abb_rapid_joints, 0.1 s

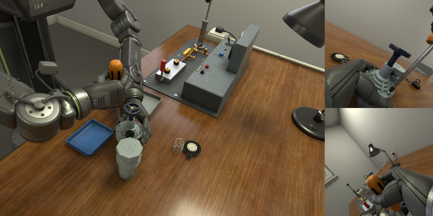R joints 91 56 -111 71 12 63 154, 561 -214 248, -40 91 -12, 91 41 5, 9, tips 13 27 104, 20 50 105, 5 48 105, -8 34 54, -18 33 49. L joints 50 -3 -70 58 -1 -12 126, 601 -223 70, 8 -95 -31, -100 -8 0, 71, tips 12 1 104, 17 -87 105, 3 -78 106, -11 -77 103, -23 -77 90. Torso joints 638. Camera 840 -581 566, -29 69 -67, 87 49 12
T_ROB_R: MoveAbsJ [91.0,55.8,-110.8,70.6,12.4,63.2,154.4], vmax, fine, tool0;
T_ROB_R: g_MoveTo 9.1;
T_ROB_R: Set_thumb [13.2,27.1,103.8];
T_ROB_R: Set_index [19.6,49.6,105.1];
T_ROB_R: Set_middle [4.9,48.0,104.9];
T_ROB_R: Set_ring [-8.3,34.1,53.6];
T_ROB_R: Set_little [-17.6,32.7,48.5];
T_ROB_L: MoveAbsJ [49.9,-2.9,-70.4,57.9,-0.6,-12.2,126.4], vmax, fine, tool0;
T_ROB_L: g_MoveTo 71.5;
T_ROB_L: Set_thumb [11.8,1.4,104.4];
T_ROB_L: Set_index [17.5,-87.0,104.8];
T_ROB_L: Set_middle [2.7,-78.4,106.4];
T_ROB_L: Set_ring [-10.8,-77.3,102.7];
T_ROB_L: Set_little [-23.0,-77.4,90.3];
Set_torso [637.7];

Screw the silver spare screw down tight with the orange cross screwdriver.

T_ROB_R: MoveAbsJ [90.6,55.6,-110.8,70.2,12.5,63.4,154.3], vmax, fine, tool0;
T_ROB_R: g_MoveTo 0.0;
T_ROB_R: Set_thumb [15.1,49.7,95.0];
T_ROB_R: Set_index [17.4,37.4,100.7];
T_ROB_R: Set_middle [4.3,38.2,100.1];
T_ROB_R: Set_ring [-8.4,34.0,52.3];
T_ROB_R: Set_little [-16.7,32.7,46.8];
T_ROB_L: MoveAbsJ [49.9,-2.9,-70.5,57.7,-0.5,-12.2,126.4], vmax, fine, tool0;
T_ROB_L: g_MoveTo 56.5;
T_ROB_L: Set_thumb [10.7,-18.8,105.5];
T_ROB_L: Set_index [16.3,-78.4,107.0];
T_ROB_L: Set_middle [2.7,-64.8,104.4];
T_ROB_L: Set_ring [-9.7,-76.0,102.9];
T_ROB_L: Set_little [-23.0,-77.5,90.3];
